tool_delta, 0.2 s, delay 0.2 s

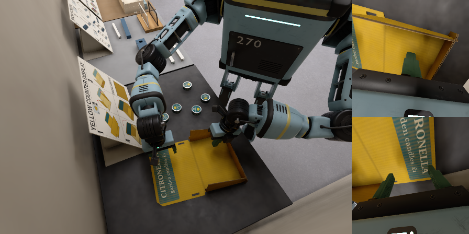R -79 701 313, 10 99 2, -97 10 -23, 79. L 133 721 362, -25 96 -7, 94 26 23, 0. Base. Camera 1551, -4 82 57, 100 4 0

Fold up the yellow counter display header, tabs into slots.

R499536509495500500500 L500501500500500500500
